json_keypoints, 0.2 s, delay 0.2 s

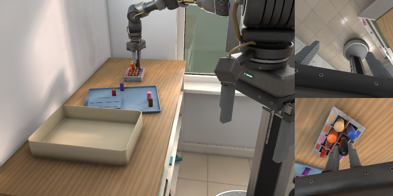R 258 -802 963, 0 0 -100, -97 -23 0, 21. L 563 394 1259, 0 0 -100, 0 -100 0, 110. Base. Camera 868 657 1519, -37 -81 -46, -90 43 -3
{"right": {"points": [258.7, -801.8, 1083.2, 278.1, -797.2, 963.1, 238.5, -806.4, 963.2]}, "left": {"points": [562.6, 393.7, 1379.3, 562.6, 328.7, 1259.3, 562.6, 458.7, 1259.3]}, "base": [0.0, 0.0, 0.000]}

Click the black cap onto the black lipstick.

{"right": {"points": [258.0, -801.6, 1054.1, 267.7, -799.7, 934.1, 248.2, -804.2, 934.2]}, "left": {"points": [562.6, 393.5, 1379.4, 562.6, 328.5, 1259.4, 562.6, 458.5, 1259.4]}, "base": [0.1, 0.0, 0.000]}
